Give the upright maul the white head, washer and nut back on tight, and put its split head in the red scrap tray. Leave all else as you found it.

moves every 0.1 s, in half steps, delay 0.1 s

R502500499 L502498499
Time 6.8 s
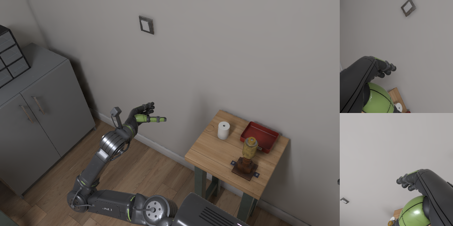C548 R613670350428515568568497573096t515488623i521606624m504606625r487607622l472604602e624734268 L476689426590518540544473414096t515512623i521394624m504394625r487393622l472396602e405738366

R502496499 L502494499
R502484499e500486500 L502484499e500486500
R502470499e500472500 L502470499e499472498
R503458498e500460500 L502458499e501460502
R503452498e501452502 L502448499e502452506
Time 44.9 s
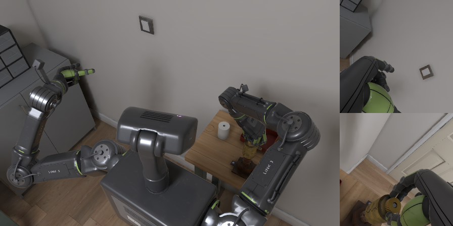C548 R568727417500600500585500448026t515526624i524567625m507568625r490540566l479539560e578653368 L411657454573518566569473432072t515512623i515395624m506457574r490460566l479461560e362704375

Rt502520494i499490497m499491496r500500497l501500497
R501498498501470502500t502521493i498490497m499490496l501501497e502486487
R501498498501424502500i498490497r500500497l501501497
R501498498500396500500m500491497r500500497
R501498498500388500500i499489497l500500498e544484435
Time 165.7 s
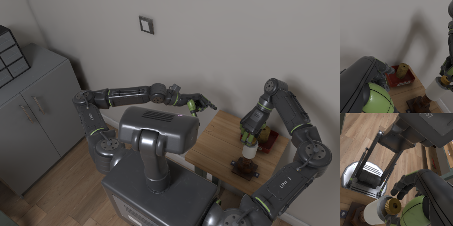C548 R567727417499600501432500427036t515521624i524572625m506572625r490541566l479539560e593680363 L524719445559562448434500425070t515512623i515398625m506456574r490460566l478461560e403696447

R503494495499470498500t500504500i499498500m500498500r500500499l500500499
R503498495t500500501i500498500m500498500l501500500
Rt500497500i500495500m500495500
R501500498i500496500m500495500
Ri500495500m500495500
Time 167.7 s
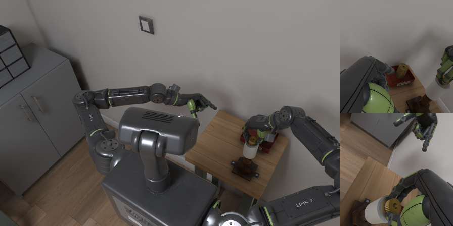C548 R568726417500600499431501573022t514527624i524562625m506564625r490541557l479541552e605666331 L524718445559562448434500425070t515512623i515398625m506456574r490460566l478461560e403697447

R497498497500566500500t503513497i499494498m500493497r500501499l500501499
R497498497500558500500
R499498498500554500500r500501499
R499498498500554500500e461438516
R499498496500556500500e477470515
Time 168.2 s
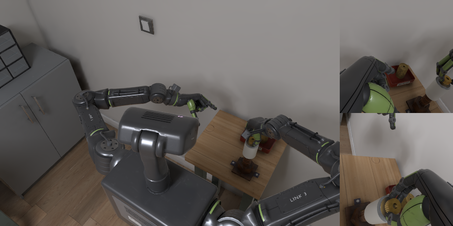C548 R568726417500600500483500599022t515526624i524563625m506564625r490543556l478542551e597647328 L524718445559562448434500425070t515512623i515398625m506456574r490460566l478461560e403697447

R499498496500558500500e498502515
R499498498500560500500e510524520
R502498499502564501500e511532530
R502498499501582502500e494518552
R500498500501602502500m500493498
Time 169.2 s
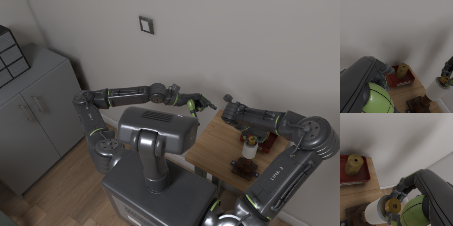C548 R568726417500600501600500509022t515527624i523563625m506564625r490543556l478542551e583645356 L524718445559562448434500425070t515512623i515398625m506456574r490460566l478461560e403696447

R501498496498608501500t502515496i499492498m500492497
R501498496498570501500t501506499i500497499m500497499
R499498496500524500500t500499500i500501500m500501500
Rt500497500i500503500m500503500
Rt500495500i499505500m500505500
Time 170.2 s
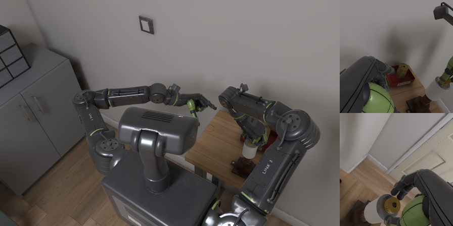C548 R567726417500600500586500449037t515521624i524573625m506572625r490541561l478539555e577651367 L524718445559561448434500425070t515512623i515398625m506456574r490460566l478461560e403697447

R501498498502414499500i500499500r500499505l501500504
R501498496502392499500e540482443
R500498494500388500500
R501498496500388500500e555500424
R501496498500390500500
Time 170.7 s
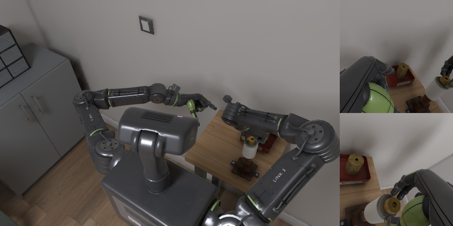C548 R568727417500600500595500532036t515521624i524572625m506572625r490540566l479539559e586648355 L524718445559562448434500425070t515512623i515398625m506456574r490460566l478461560e403697447

R499498498500388500500e561524409
R499500496500390500500
R501498496500402500500
R503498497502418499500e528528444
R502498499501426502500
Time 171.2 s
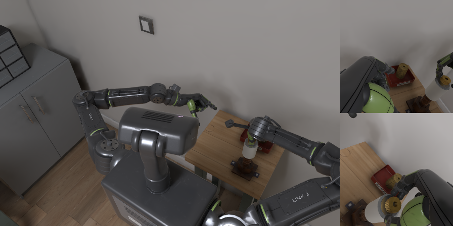C548 R568727417500600499518500598036t515521624i524572625m506572625r490540566l479539559e601655330 L524718445559562448434500425070t515512623i515398625m506456574r490460566l478461560e403697447

R502498499500428500500
R502498499502432499500e520546484
R500498500502432499500e525568493
R501498498500428500500e523580506
R503498495500422500500
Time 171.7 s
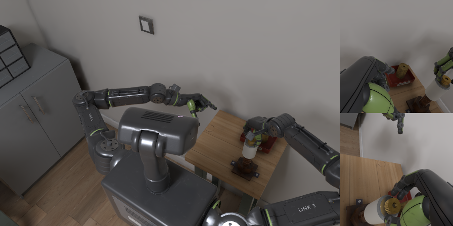C548 R568726417500600500460500591036t515521624i524572625m506572625r490540566l479539559e606665326 L524718445559562448434500425070t515512623i515398625m506456574r490460566l478461560e403697447

R501500496499420498500
R498500499499410498500
R498498499500398500500
R498498499500392500500e474520589
R498500499499388498500
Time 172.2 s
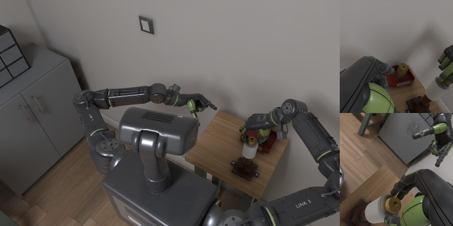C548 R568726417500600500404500529036t515521624i524572625m506572625r490540566l479539559e606679338 L524718445559562448434500425070t515512623i515398625m506456574r490460566l478461560e403697447

R498498499499388498500e453506597
R499498498499388498500
R499498496501388498500e443492585
R499500496499390498500t500502500i500498500m500498500e440464572
R501498498499418498500t500509500i500492500m500492500e450450550
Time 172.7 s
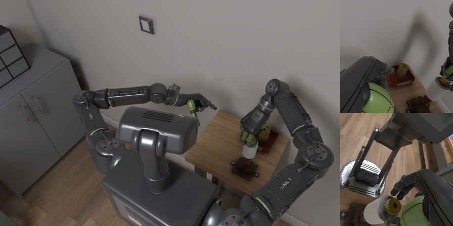C548 R567727417499600501429499430036t515521624i524572625m506572625r490540566l479539559e594680362 L524718445559562448434500425070t515512623i515398625m506456574r490460566l478461560e403696447

R501496498501462496500t500506499i500498500m500497499
R503498495501488498500t500504500i500495500m500495500
Rt500498500i500495500m500495500
R503498497499500498500i500495500m500496500
R501498498499500498500t500502500i500499500m501500500
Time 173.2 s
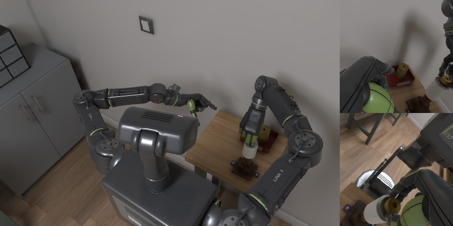C548 R568726417499600500451500413025t515525625i524565626m506565625r490540566l479539559e588674368 L524718445559562448434500425070t515512623i515398625m506456574r490460566l478461560e403696447

Rt501512498i499498499m500499499r500500499l500500499
Rt502520495i499495498m500495498r500500497l500500497
Rt502521493i499491497m499491496
R501498496500504500500t502519494i499490497r500500497
R501498496500538500500i498489497m500489496r500500497l501501498e513498482
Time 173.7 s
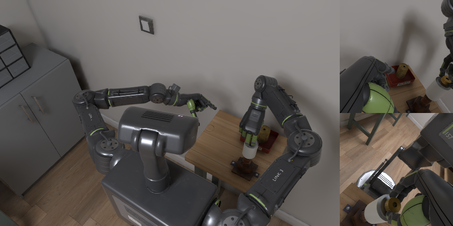C548 R568727417500600500451500413022t515529624i524565625m506565625r490540563l479539557e588674368 L524718445559562448434500425070t515512623i515398625m506456574r490460566l478461560e403696447

R499498496502584499500i498489497l501501498
R501498496502608499500t503519494r500500497l501501498e550498436
R503498495501614502500r500500497l500500498
R501498496501614502500e551492410
R499498498502614501500r500501498l500500498
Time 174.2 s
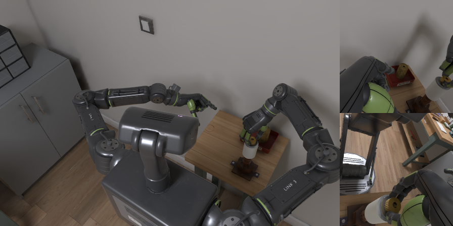C548 R568727417501600499402501480022t514528624i524564625m507565625r490540559l479540554e597673355 L524718445559562448434500425070t515512623i515398625m506456574r490460566l478461560e403697447

R499498498502614501500e533476405
R501498496502612501500
R501498496502602499500r499501499l500501499e507456429
R499498498502588501500
R498498499502578501500e481434472
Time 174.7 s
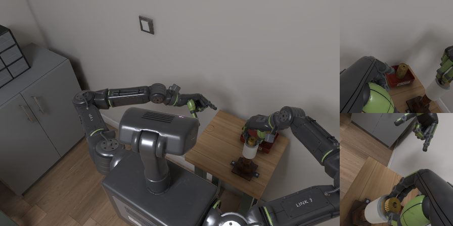C548 R568727417501600499431501572022t515528624i524564625m507565625r490541557l478541552e605665331 L524718445559562448434500425070t515512623i515398625m506456574r490460566l478461560e403697447

R497498497500566500500r500501499
R499498496500554500500
R498498499500548500500e450416514
R499498498500548500500
R499498496500548500500e443432525
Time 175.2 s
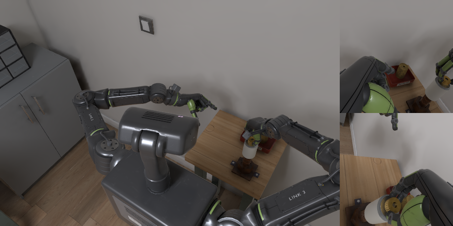C548 R568727417500600500480500598022t515528624i524564625m507565625r490542556l478541551e596646329 L524718445559562448434500425070t515512623i515398625m506456574r490460566l478461560e403697447

R499498496498550501500e470470517
R501498496500552500500e496502514
R501498498502552501500e514520513
R502498499502552501500e518528518
R500498500500570500500e517538537
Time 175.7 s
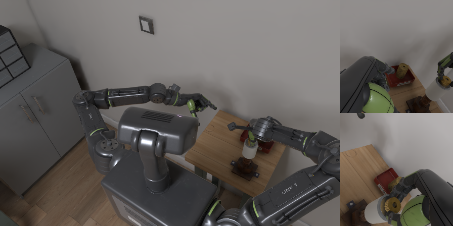C548 R568727417500600500532500595022t515528624i524565625m507565625r490542556l478541551e591640334 L524718445559562448434500425070t515512623i515398625m506456574r490460566l478461560e403696447

R499498498500592500500e505540561
R499498498500606500500
R499498498500612500500
R499498498500614500500
R499498498500614500500e440502582
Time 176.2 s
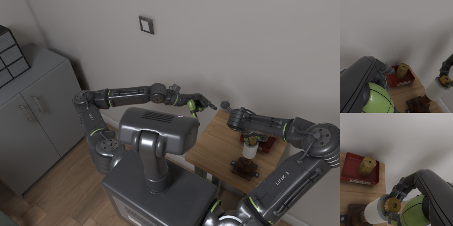C548 R568727417500600500593500536022t515528624i524564625m507565625r490542556l478541551e587644350 L524718445559562448434500425070t515512623i515398625m506456574r490460566l478461560e403697447

R499498498500614500500t504520494m499490496r500501499e459526572
R501498498500614500500t504519494i499491497
R501498496501584502500t502509498i499495499m500495498
R501498496500538500500t499500500i500501500m501500500r500499500
R501498496t499498500i500502500m501503500
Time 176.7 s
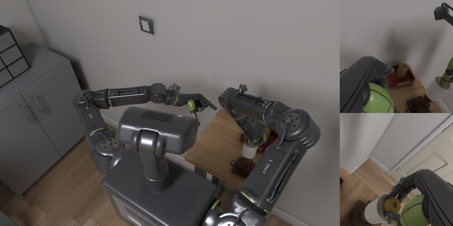C548 R568727417500600500586500449022t515527624i524565625m506565625r490543556l478541551e577650367 L524718445559562448434500425070t515512623i515398625m506456574r490460566l478461560e403697447

Rt500496500i500504500m500505500
Rt500494500i500507500m500507500r500499502l500499501
Rr500499506l501497503
Rt500498500r500499506l500498505
Ri499501500r500499504
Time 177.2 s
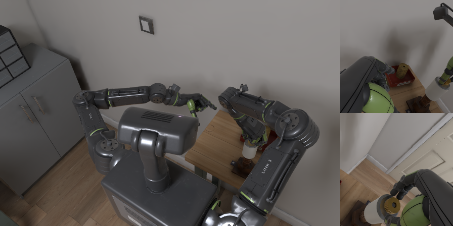C548 R568727417500600500585500448037t515521624i524573625m507573625r490541561l479539554e576650367 L524718445559562448434500425070t515512623i515398625m506456574r490460566l478461560e403697447

R501498498501470502500m499500500r500500502l500500502
R501498496501424502500r500500502l501500502
R501498496500396500500r500500502
R501496496500388500500r500500502e544484435
R501498496500386500500r500500502l500500502
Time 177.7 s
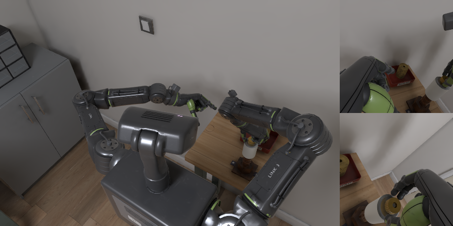C548 R568727417500600499600501505037t515521624i523573625m506573625r490540564l479539557e582648361 L524718445559561448434500425070t515512623i515398625m506456574r490460566l478461560e403697447

R501498496502388499500e559508416
R501498498502388499500
R499498498500388500500e559532408
R501498496500398500500
R501496498502416499500
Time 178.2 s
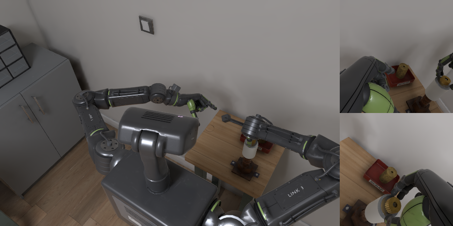C548 R567727417500600499536501593037t515521624i523573625m506573625r490540566l479539559e599653333 L524718445559562448434500425070t515512623i515398625m506456574r490460566l478461560e403697447

R501498498500426500500e521524458
R502500499500430500500
R502498499500432500500e522542481
R502498499500434500500e528570490
R501498498500430500500e526586503
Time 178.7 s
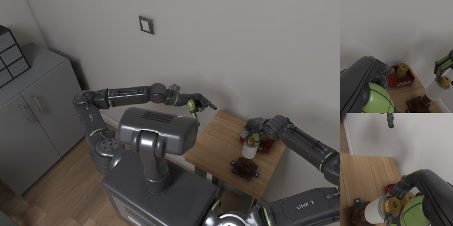C548 R568727417500600499476501597037t515521624i523573625m506573625r490540566l479539559e604660326 L524718445559562448434500425070t515512623i515398625m506456574r490460566l478461560e403697447

R501500496500424500500e517580516
R501498498500418500500
R499498498500412500500
R498500499500398500500
R498500499502390499500
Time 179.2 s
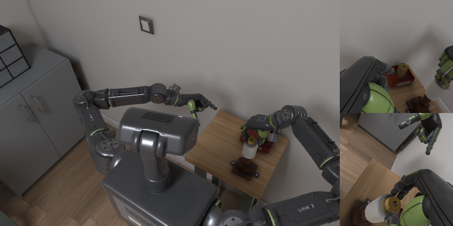C548 R568727416500600499415501552036t515521624i523573625m506573625r490540566l479539559e607678332 L525718445559562448434500425070t515512623i515398625m506456574r490460566l478461560e403697447

R498498499502386499500e464510598
R498498499499386498500
R499498498499388496500
R499500496499386498500e442494588
R499500496501384498500e439460576
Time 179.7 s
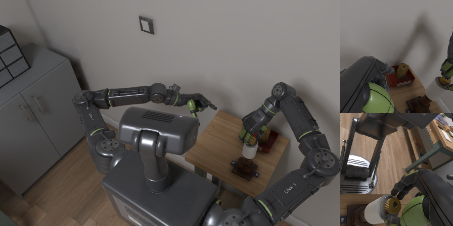C548 R568727417499600500413499450036t515521624i523573625m506573625r490540566l479539559e597682357 L524718445559562448434500425070t515512623i515398625m506456574r490460566l478461560e403697447

R501498498501408496500t500511500i500489500m500489500e447448555
R503496497499454496500t501504500i500498500m500498500
Rt500502500i500497500m500497500
Rt500501499i500498499m500499499
Rt501510498i500493499m500493499r500500499l500500499
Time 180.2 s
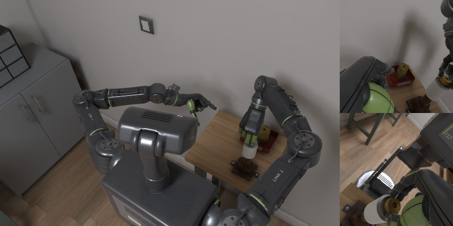C548 R568727417499600500451500413028t515525624i523568626m506568625r490540566l479539559e588675368 L524718445559562448434500425070t515512623i515398625m506456574r490460566l478461560e403697447

Rt502518496i499490498m500490497r500500497l501500497
Rt502521494i499490497m500490496
Rr500500497
R499498496502520499500i499490497m500490496r500500497l501501498e507496490
R499498496502566499500l501501498
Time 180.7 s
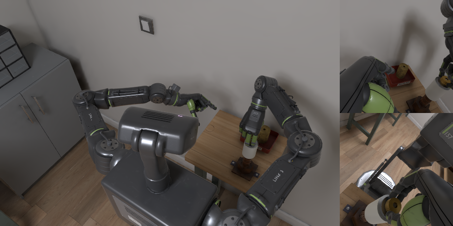C548 R568727417500600500449500414022t515528624i524564625m506565625r490540562l479539556e588675368 L524718445559561448434500425070t515512623i515398625m506456574r490460566l478461560e403697447

R501498496500600500500r500500497l500500498e544498444
R503498495501610502500i498491498r500500497l500500498
R501498496502612501500e553496416
R499498498502612501500r500501498l500501498
R501498498502612501500e537480406
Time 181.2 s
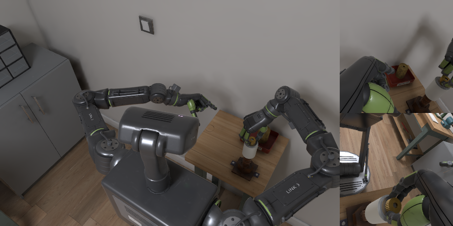C548 R568727417501600500400501491022t514528624i524564625m507566625r491540558l479540553e599674352 L524718445559562448434500425070t515512623i515398625m506456574r490460566l478461560e403696447

R501498498502614501500
R499498498502606501500t503519494r499501498l500501499
R499498498502592501500e502456443
R499498498500582500500
R499498498500572500500
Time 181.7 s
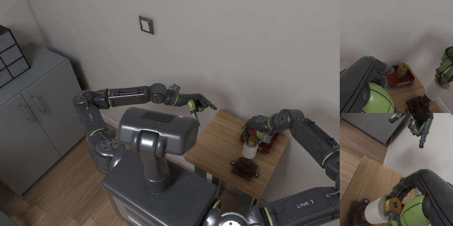C548 R568727417500600500437500577022t515528624i524564625m507566625r490542556l478541551e605666330 L524718445559562448434500425070t515512623i515398625m506456574r490460566l478461560e403696447

R499498498502562499500r500501499e472432491
R499498496500556500500t502516495i499492497m499491497
R499498496501556502500t502513497i499493498m499493498l500501500e465438510
R499498496501558502500r500501500e481468512
R499498498500560500500e498504515
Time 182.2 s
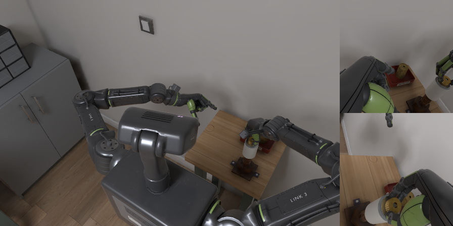C548 R568727417500600500489500599022t515528624i524564625m506566625r490543556l478542551e598648328 L524718445559562448434500425070t515512623i515398625m506456574r490460566l478461560e403697447

R500498500500564500500e509526522
R501498498500568500500t502515496m500492497e511534532
R501498498500584500500t502514496m500493497e495520556
R500498500501602502500
R498498499500610500500t502515496m500492497e446476593
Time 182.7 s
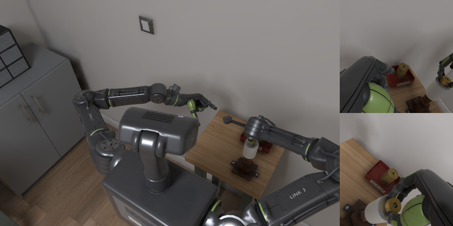C548 R568727417500600500556501583022t515528624i524564625m506565625r490543556l478542551e598652336 L525718445559562448434500425070t515512623i515398625m506456574r490460566l478461560e403696447

R499500498500612500500t503517495i498492497m500491497
R499498498500614500500t503519494i498491497e438490589
R501498498500614500500t503520494i498490497m500490496
R501498498500612500500e450512571
R501498496500608500500t502516496i499492498m500492497
